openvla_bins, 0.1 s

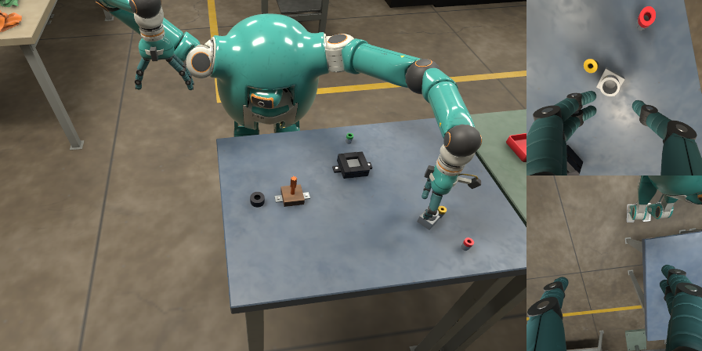R -282 -261 1111, 0 66 75, 100 -4 3, 126, tips 0 -75 146, 12 74 147, -12 74 147. L 441 78 1038, 0 66 75, -36 70 -62, 50, tips 0 34 146, 12 -33 147, -12 -33 147. Base. Camera 912, 0 -66 -75

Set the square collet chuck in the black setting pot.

128 128 128 128 128 128 255 128 128 128 128 128 128 128 128 128 129 128 128 128 128 128 102 128 128 128 128 128 128 128 128 128 128 128 128
